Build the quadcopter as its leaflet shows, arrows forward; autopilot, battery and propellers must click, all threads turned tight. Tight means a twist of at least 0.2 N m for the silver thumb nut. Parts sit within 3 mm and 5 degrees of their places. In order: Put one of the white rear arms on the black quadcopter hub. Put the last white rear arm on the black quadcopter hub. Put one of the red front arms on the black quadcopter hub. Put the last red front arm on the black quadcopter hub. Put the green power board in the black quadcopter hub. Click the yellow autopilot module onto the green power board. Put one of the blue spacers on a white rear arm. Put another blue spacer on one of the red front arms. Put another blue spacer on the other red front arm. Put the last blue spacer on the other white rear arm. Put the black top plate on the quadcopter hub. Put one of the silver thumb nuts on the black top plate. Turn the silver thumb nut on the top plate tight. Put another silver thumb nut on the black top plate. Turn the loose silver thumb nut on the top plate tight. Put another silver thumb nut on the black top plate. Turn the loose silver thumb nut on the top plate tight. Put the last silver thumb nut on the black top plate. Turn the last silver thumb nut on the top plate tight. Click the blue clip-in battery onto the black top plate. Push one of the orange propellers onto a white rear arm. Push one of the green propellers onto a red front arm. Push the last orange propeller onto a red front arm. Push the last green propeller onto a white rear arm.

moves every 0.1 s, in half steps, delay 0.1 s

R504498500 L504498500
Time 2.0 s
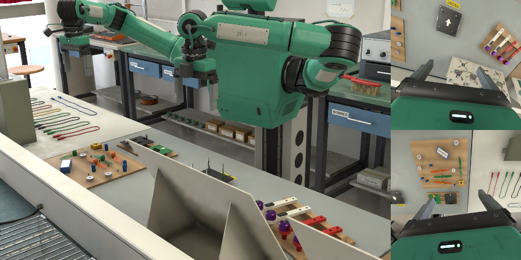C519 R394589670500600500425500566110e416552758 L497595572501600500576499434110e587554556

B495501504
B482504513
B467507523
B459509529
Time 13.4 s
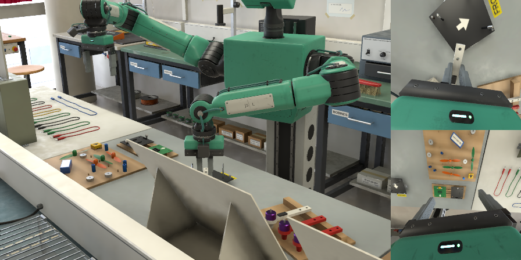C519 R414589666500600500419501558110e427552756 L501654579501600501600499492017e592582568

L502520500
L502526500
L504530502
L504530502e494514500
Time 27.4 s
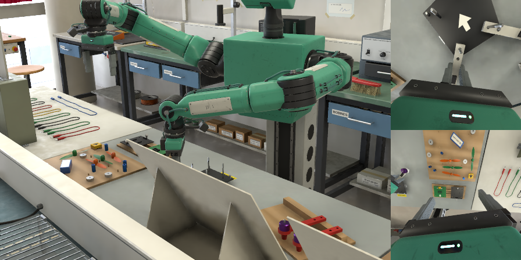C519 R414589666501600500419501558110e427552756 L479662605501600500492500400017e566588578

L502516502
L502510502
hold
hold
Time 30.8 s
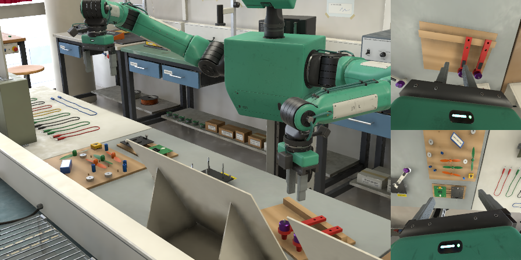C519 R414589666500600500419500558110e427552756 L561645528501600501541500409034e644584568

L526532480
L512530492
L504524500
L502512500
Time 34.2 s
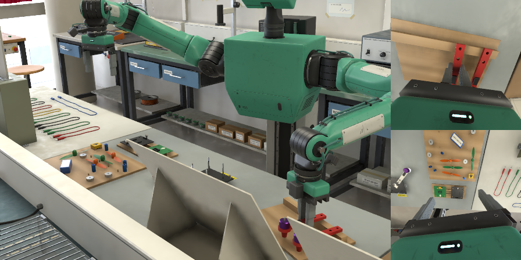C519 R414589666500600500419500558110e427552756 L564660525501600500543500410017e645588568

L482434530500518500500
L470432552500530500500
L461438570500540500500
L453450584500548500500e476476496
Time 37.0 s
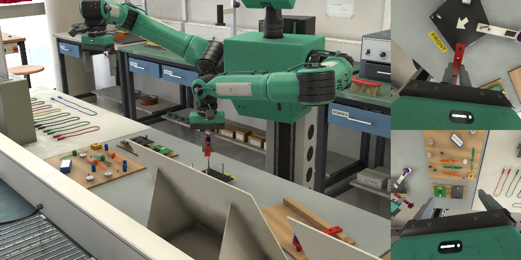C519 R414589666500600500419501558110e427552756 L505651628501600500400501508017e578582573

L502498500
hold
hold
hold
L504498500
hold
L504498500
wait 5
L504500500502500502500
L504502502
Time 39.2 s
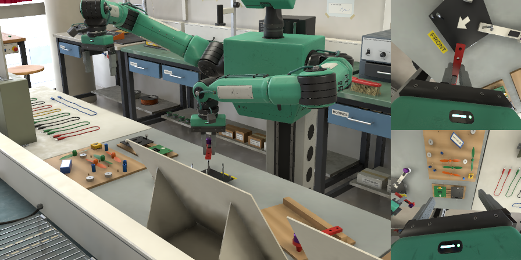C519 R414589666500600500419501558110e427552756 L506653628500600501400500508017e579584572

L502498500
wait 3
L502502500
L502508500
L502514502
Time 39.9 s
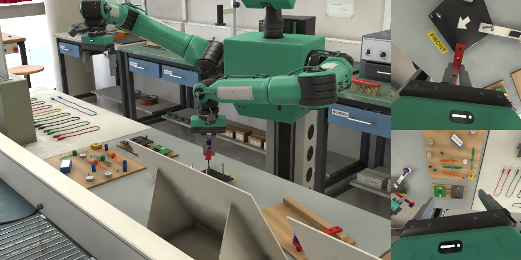C519 R414589666500600500419501558110e427552756 L505654627500600501400500508017e579585572

L504522502
L504528500
L504530500
L502528500
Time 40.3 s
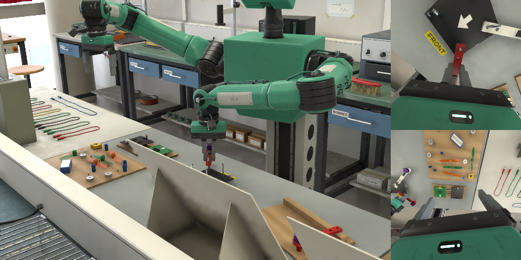C519 R414589666500600500419501558110e427552756 L506661628500600501400500508017e578588572

L502522500
L502516502
L502510502
L504504500
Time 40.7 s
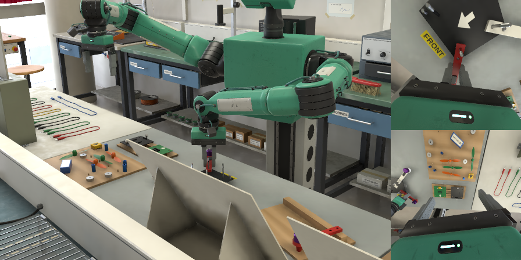C519 R414589666500600500419501558110e427552756 L505665628500600501400500508017e578591572

L504500500
hold
hold
L502498500500500500513
hold
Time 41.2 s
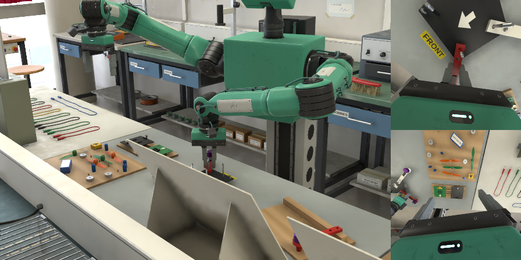C519 R414589666500600500419501558110e427552756 L505665628500600501400500508029e578591572

hold
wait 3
L502494502
L504488500e498488502
L506472496500498500500
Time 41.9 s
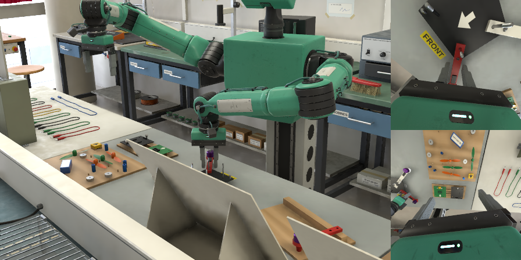C519 R414589666500600500419501558110e427552756 L505664628500600501400500508030e578590572

L508454490500494500500
L518440476500486500500
L528432456500476500504
L539436434500466500500
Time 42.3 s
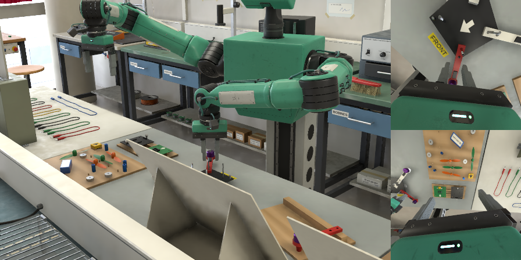C519 R414589666501600500419501558110e427552756 L508654623500600500400500500030e585583570

L551448416500456500500e590468479
L559466401500448500500
L561482393500446500500
L563494391500444500500
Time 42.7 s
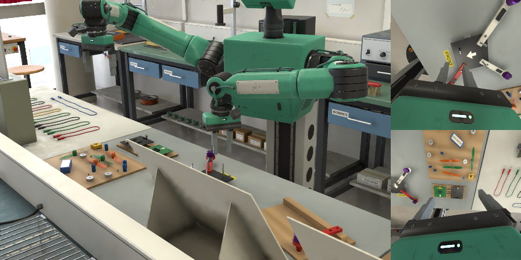C519 R414589666500600500419501558110e427552756 L519644604500600501406500466034e606579566

L563498391498442500500e590502495
L565498393498444498500e586502499
L565498393500444498500e578504503
L563500391500444500500e570510505
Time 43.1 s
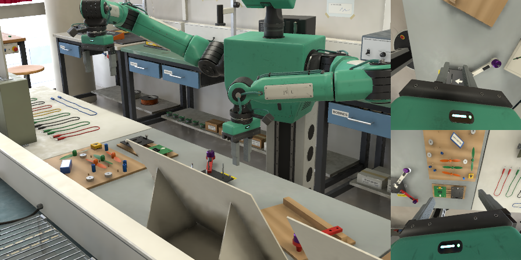C519 R414589666500600500419501558110e427552756 L534644577500600501433501426034e626580565

L563498391498444500500e562508507
L563500391498444500500e552508508
L563500391498444500500e544508508
L563498393500444500500e536506508
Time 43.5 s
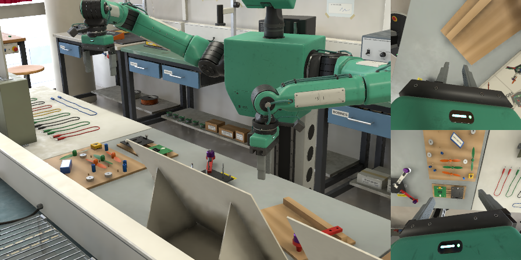C519 R414589666500600500419501558110e427552756 L545644556500600500465500406034e639582567

L563498393500444500500e530504508
L563498391498444500500e522504506
L563498393498444498500e510506502
L559498401498448498500e502506500
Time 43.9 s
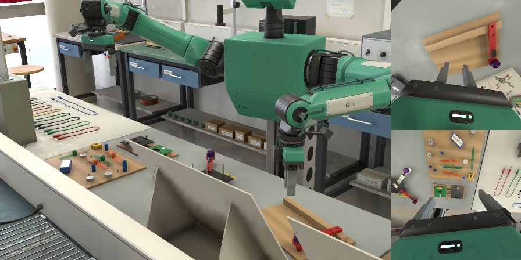C519 R414589666500600500419501558110e427552756 L559644532500600500508500400034e645583568

L551502412498454500500e496506498
L539512432498464500500e490506496
L528524452498474500500
L516532474498486500500
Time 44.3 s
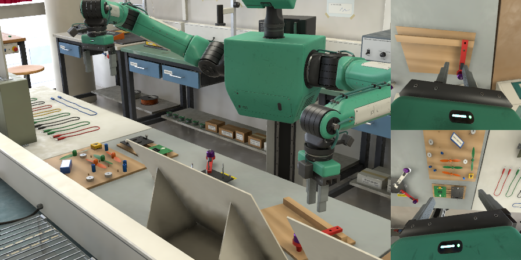C519 R414589666500600500419500558110e427552756 L569646514501600500539500408034e645585568

L508534488498494500500
L504524496
L502514502
L500504504500500500500
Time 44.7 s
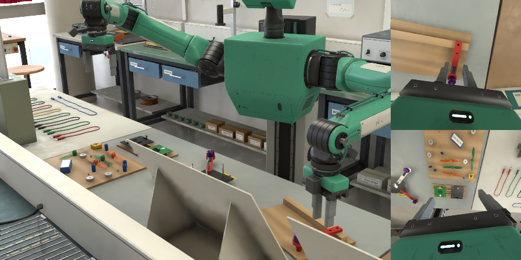C519 R414589666500600500419500558110e427552756 L571653511501600499543499410034e644587568

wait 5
L500498502
hold
hold
hold
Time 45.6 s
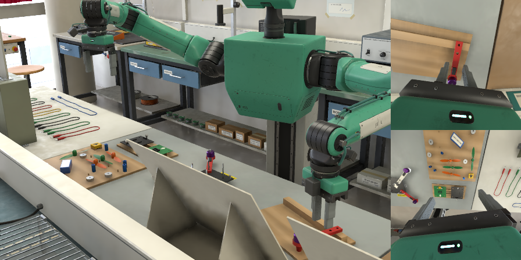C519 R414589666500600500419500558110e427552756 L570653511501600500543499410034e644587568

L500500502
L500506502
L502520502
L502530502
L502534502
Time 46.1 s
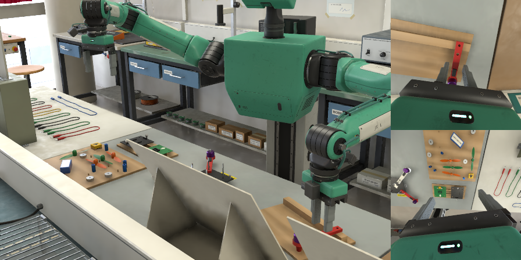C519 R414589666500600500419500558110e427552756 L570658511501600500543499410034e644589568

L500532502
L500524502
L502510502
L502502502
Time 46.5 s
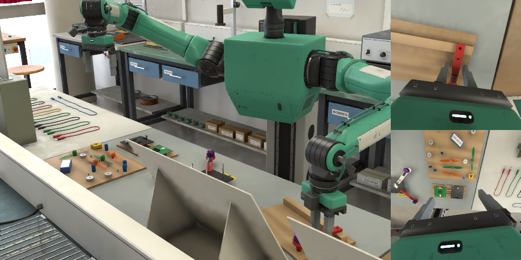C519 R414589666500600500419500558110e427552756 L570663511501600500543499410034e643591567

L502500502500500500466
hold
hold
hold
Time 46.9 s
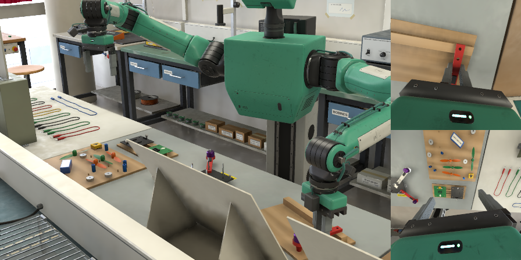C519 R414589666500600500419500558110e427552756 L570663511501600500543499410017e643591567

hold
L500494502
L500488502
L500472504500502500500
L500456508500506500500e498480500
L494442516500514500500e500472502
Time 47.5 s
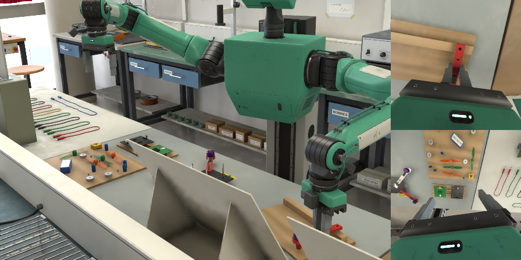C519 R414589666500600500419500558110e427552756 L570659512501600500542499409017e644589568

L488434526500526500500
L482432538500542500500
L478436548500556500500
L473452558500568500500
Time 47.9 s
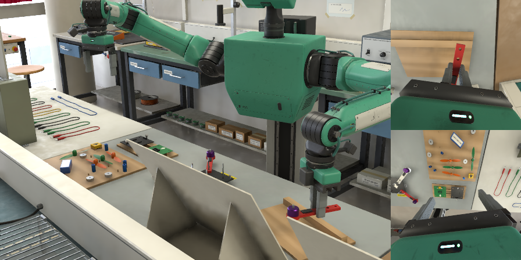C519 R414589666500600500419500558110e427552756 L567646518501600499518499402017e646584569

L471468564502574500500e494484500
L471484566502574500500
L469492566500576500500
L469498568500576500500
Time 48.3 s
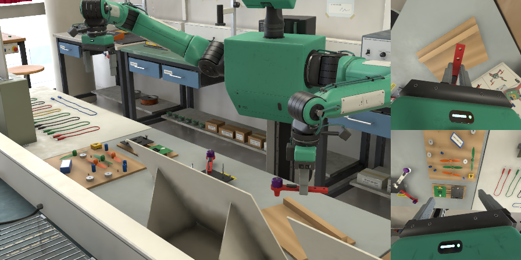C519 R414589666500600500419500558110e427552756 L561640532501600500463500407017e646582569

L469498568500576500500e486498496
L471500566502576500500e486496496
L471498566502576500500e486496496
L471498566500576500500
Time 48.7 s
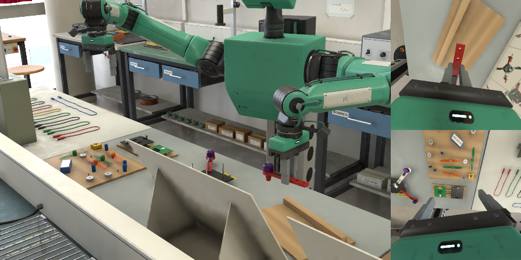C519 R414589666500600500419500558110e427552756 L554640546501600500418501443017e644581568

L471498566500576500500
L471498568502576500500
L469498566502576502500e474496494
L471498566500576502500
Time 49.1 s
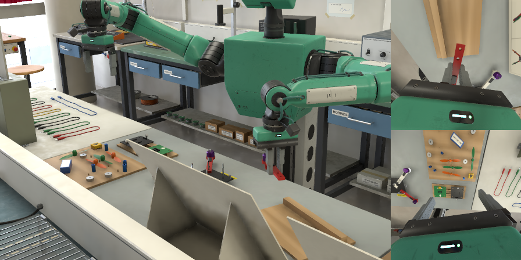C519 R414589666500600500419500558110e427552756 L546640562501600500400501505017e639581567

L471498566500576500500
L471498566500576500500
L469498566502576500500
L471498566502576500500e456496494
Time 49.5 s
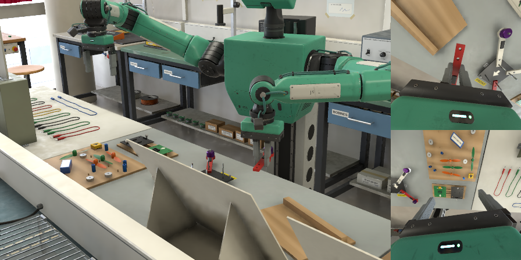C519 R414589666500600500419501558110e427552756 L540640575500600500415500553017e631582566

L471498566500576500500e456496494
L471498568500576502500e452498496
L473500566500576500500e452500496
L475502560500570500500e454506496
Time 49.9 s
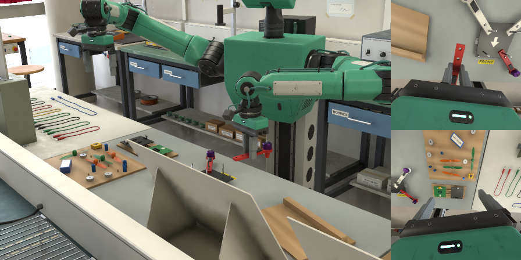C519 R414589666500600500419501558110e427552756 L532640591501600500466500594017e621581565

L476508552500562500500e458508496
L482522542502548500500e462512498
L488534530502534500500
L494538518500520502500
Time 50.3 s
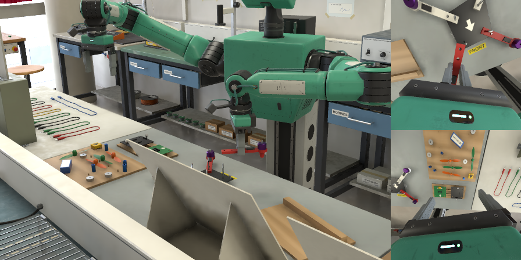C519 R414589666500600500419501558110e427552756 L528644600501600500500500600017e613583565

L498534510500510502500
L502524504
L504512500
hold
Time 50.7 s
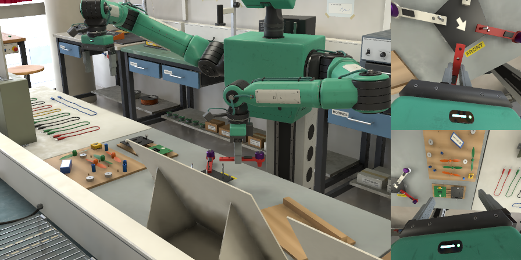C519 R414589666500600500419501558110e427552756 L527650602500600501508499600017e612587564

hold
hold
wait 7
L504502500
L504504498
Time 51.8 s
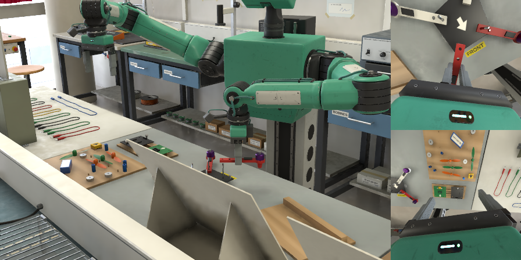C519 R414589666500600500419501558110e427552756 L528651601500600500508499600017e612587564

L504504498
L504504500
L504506502
L502506502
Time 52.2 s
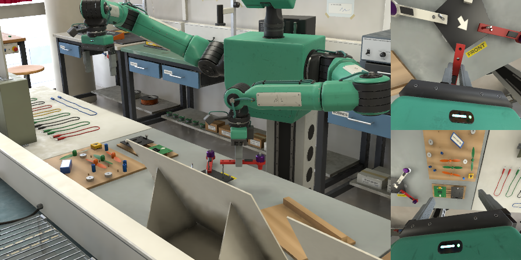C519 R414589666500600500419501558110e427552756 L528652601500600501508499600017e613588564

L502504500
L502504500
hold
hold
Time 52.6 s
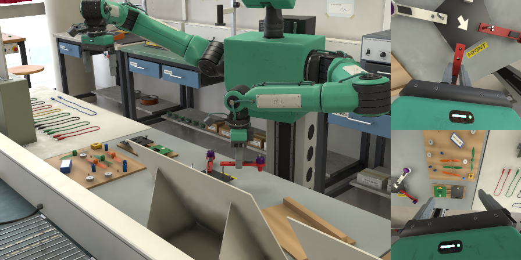C519 R414589666500600500419501558110e427552756 L528654601500600501508499600017e613588564

L504498502498500500500
hold
L502498500
hold
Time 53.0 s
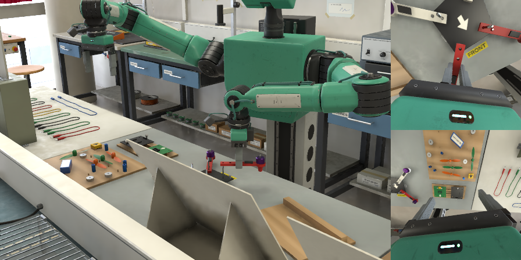C519 R414589666500600500419501558110e427552756 L528654601500600500508500600017e612588564

L502500500
L502502502
L502508502
L504514500
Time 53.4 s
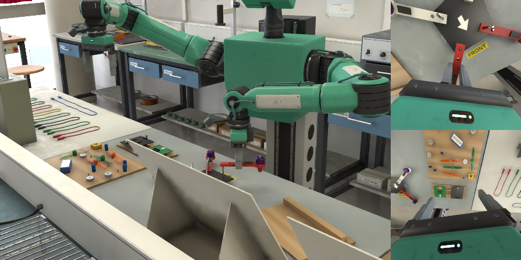C519 R414589666500600500419501558110e427552756 L528655601500600500508500600017e612589564

L504522500
L502528502
L502530502
L502528500e496510500
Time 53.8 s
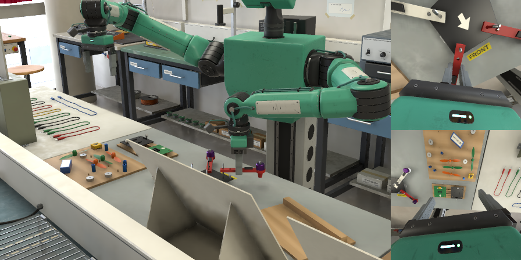C519 R414589666500600500419501558110e427552756 L528661601500600500508500600017e612592564

L502524500
L502516500
L504508502
L504502502
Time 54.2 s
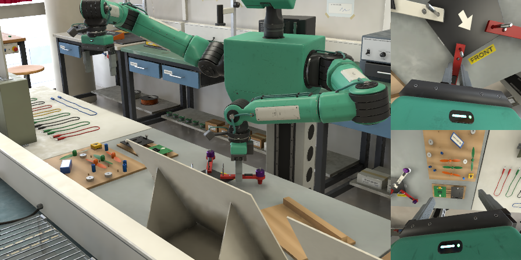C519 R414589666500600500419501558110e427552756 L528665601500600500508500600017e611594564

L502500500
hold
hold
hold
L502500500500500500513
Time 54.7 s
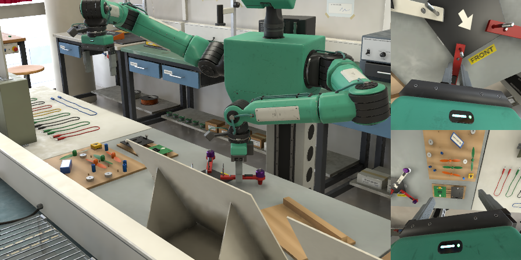C519 R414589666500600500419501558110e427552756 L528665601501600500507500600017e611594564

hold
hold
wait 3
R504500500500502500492 L502494502
R508504500500506500500 L504488500
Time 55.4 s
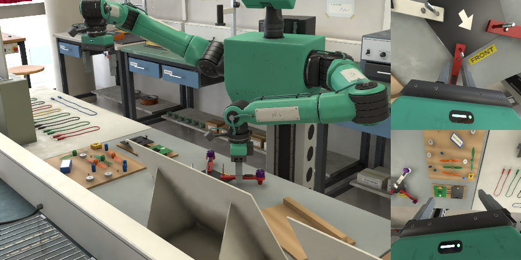C519 R414589666500600500419501558110e427552756 L528665601501600500507500600030e611594564

R516516502500514500500 L506474498
R524526504500524500500 L508458494500496500500
R534540504500538500500 L518442480500490500500
R544554502500552500500e490524504 L532432466500482500540
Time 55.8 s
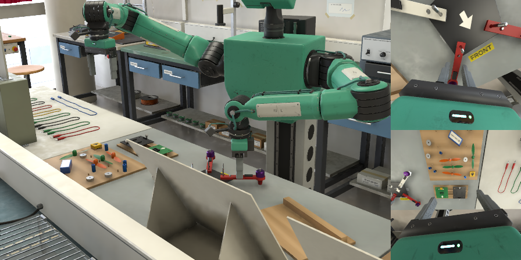C519 R417594666501600500428501569102e427554758 L529658600501600500505500600030e615590564

R554562502500562500500 L546430448500472500540
R560564501500570500500e488528502 L557428430500464500540e580466507
R564564501500572500500e488528498 L569428415500458500540e590470513
R564566503498574498500e490524496 L575430409500456500532e590478517
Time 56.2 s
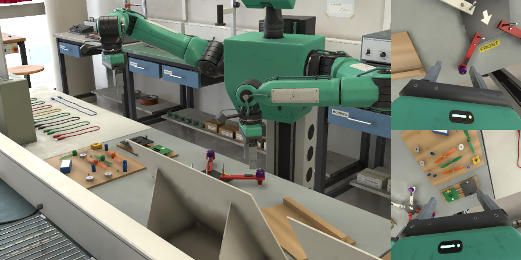C519 R429608666500600500469500595102e424560759 L539643587500600500482500598089e632583566

R562566503498574498500e488528494 L577438407500454500500e584486521
R562564503500574498500 L577448407500452500500e574492521
R562566503500574498500 L577466407500452498500e566496521
R560566503500574500500e492512478 L575480409500454498500
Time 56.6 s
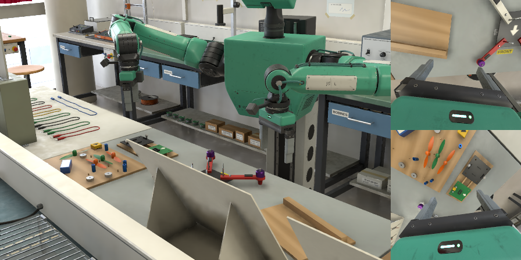C519 R442623666501600499524501597102e423563757 L555630566500600501449500586110e650580571

R556566504500568500500e488524472 L569492417498458498500
R550566502500560498500 L559498427498464500500
R540566504500548498500 L546498444498472500500
R528566504500536500500e490522474 L534498462500480500500
